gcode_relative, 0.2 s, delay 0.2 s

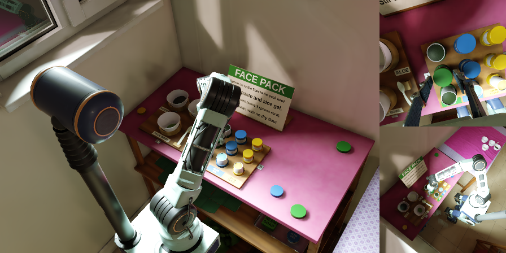R 463 180 49, 1 -1 -100, -1 -100 1, 63. Base. Camera -275 -462 1146, 48 50 -72, 62 -77 -13

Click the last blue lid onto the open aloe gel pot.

G91 G1 X-2.0 Y-8.5 Z14.2 A0.0 B0.0 C0.0 S67.7
